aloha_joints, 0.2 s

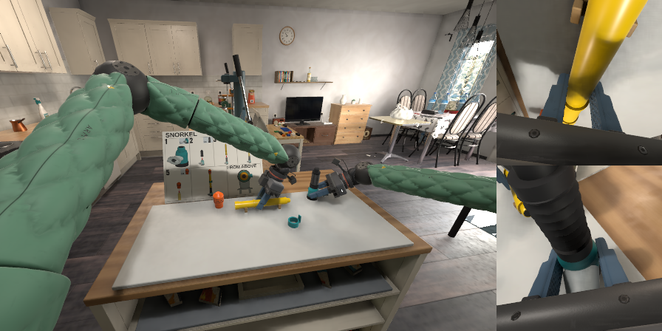R joints 96 42 -107 89 -25 47 -79, 865 -72 40, -5 86 -50, 100 6 0, 39. L joints 119 22 -129 100 -67 89 -4, 742 127 37, -18 43 -88, -92 -39 0, 26. Torso joints 552. Camera 154 21 465, 88 22 -41, 24 -97 0
[2.080, 0.383, -2.244, 1.741, -1.177, 1.557, -0.070, 0.23, 1.680, 0.725, -1.861, 1.545, -0.432, 0.820, -1.377, 0.35, 0.552]

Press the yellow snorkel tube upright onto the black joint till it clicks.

[2.103, 0.391, -2.225, 1.739, -1.159, 1.582, -0.081, 0.00, 1.679, 0.726, -1.861, 1.546, -0.433, 0.820, -1.378, 0.00, 0.552]
